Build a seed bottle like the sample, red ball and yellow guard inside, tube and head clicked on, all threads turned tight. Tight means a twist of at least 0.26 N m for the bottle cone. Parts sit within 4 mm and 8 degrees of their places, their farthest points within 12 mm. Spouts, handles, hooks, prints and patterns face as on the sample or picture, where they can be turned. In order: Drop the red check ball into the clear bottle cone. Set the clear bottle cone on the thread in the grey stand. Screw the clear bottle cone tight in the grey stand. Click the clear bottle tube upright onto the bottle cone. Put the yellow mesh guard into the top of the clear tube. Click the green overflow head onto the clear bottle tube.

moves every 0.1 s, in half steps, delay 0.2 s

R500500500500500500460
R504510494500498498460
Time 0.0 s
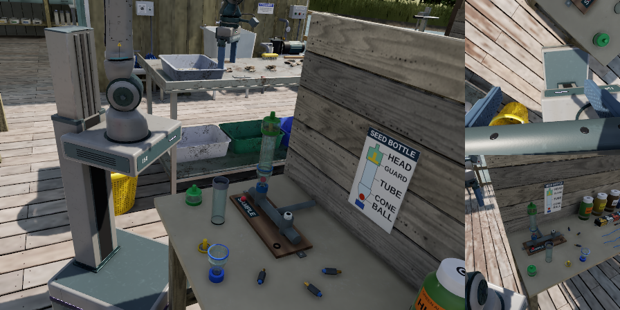C528 R500574559499600500468500405110e416502537

R507524481500498496460
R511546465500496494469
R516566453500496494500
R522580444500496494500
R523586440499494492500
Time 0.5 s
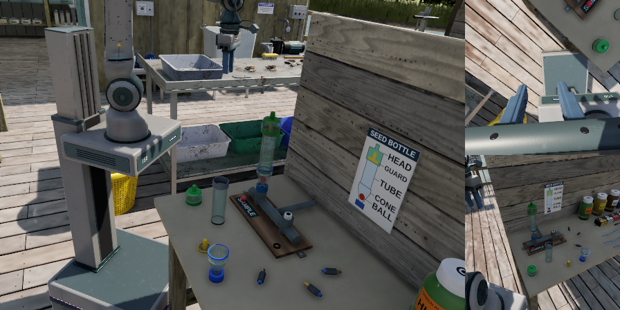C528 R502581554502600500470500405040e416502537

R523588436497494492500
R521586436497494492500
R523588438497494492500
R523588440499494492500
R523588438499496492500
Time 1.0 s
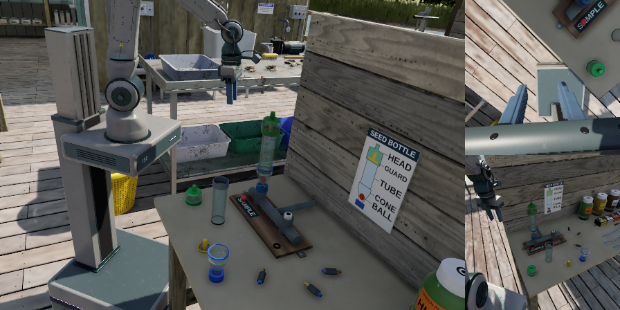C528 R508603538508600499475501403040e423503536

R523588438497496490500
R521588440497494490500
R521588440497494492500
R521588440497494492500
R521590440497494492500
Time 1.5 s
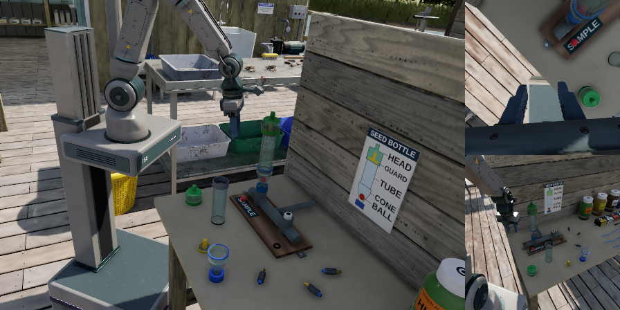C528 R514627522516599498480502402040e440506534

R522590442497494492500
R522590442497496492500
R522590444497496492500
R518588448497496492500
R515576459497496492500
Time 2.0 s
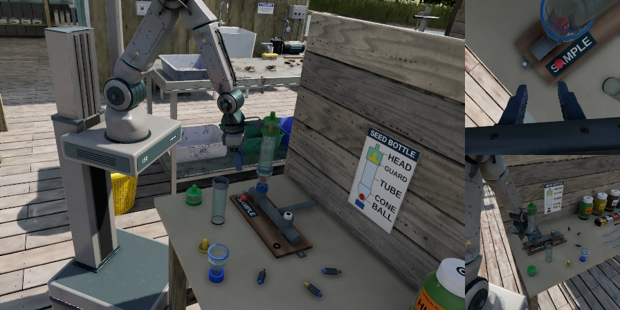C528 R519651507522597497485501401040e461515523

R510558473498496494500
R505534488498496496500
hold
R500502500500500498500
hold
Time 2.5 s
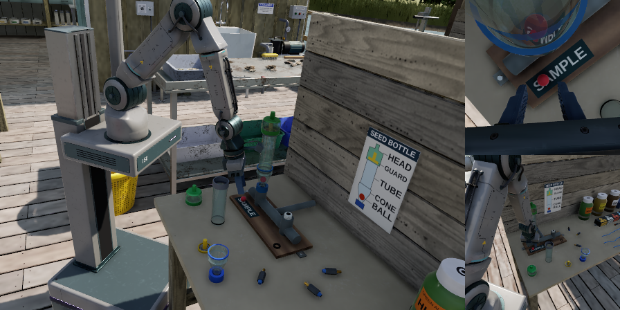C528 R522666499527596497488500401040e473527509

hold
R500502500
R502512500
R504526498
R508538497
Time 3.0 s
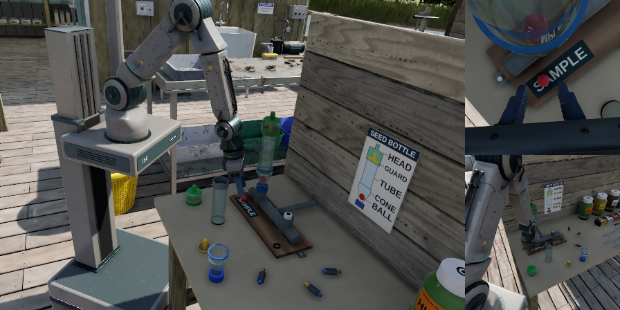C528 R522666499528596497488500401040e473527508

R510540497
R508534499
R506524500
R504512500
hold
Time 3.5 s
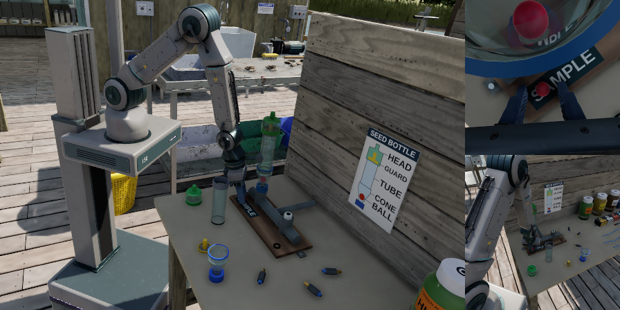C528 R524675499527596497488500401040e479534505

hold
R498500500500500500477
hold
hold
hold
hold
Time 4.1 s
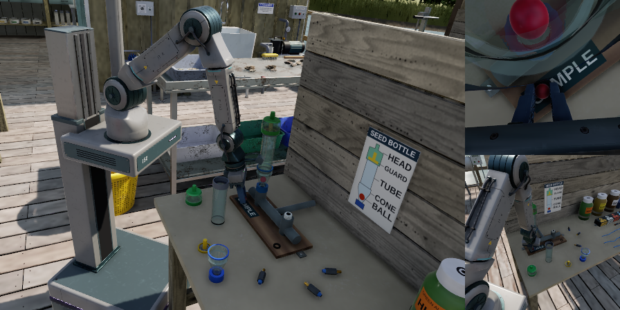C528 R524676499527596497488500401019e480535505

hold
R500480498500498500500
R498456496500494502500
R491428491498492502500
R483410483496490504500
R472400472496488504500
R465400465498488504500
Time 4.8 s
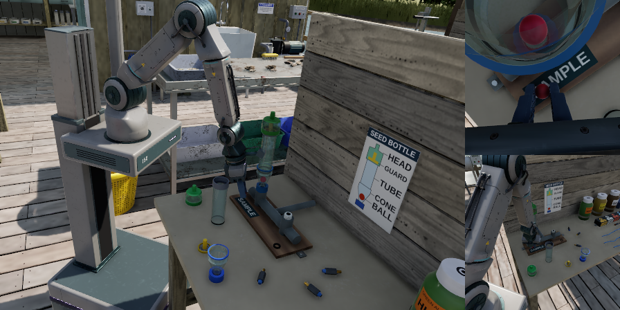C528 R523668498527596497492499400019e475529507

R460406455498488504500
R456410451496486506500
R454414445496486506500
R455416441496486506500
R455418437498486504500
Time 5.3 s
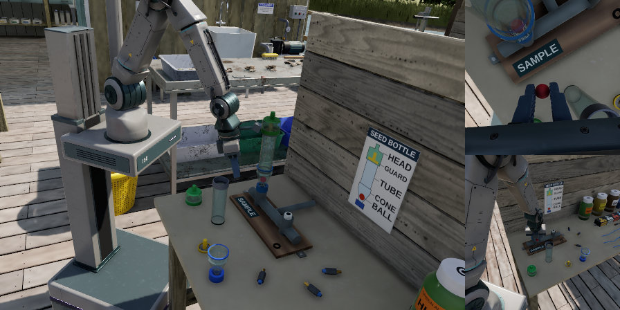C528 R514643488523597497503496400019e452514509

R455420437498484504500
R455422435498484506500
R457424431496484506500
R460424429496484506500
R460424427498484506500
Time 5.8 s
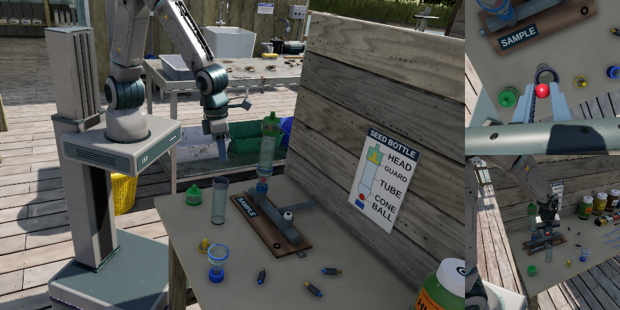C528 R502621472519598498517495402019e435507513

R464426423498484506500
R468428420498484506500
R474430418496484506500
R481434413496484504500
R491440408498484504500
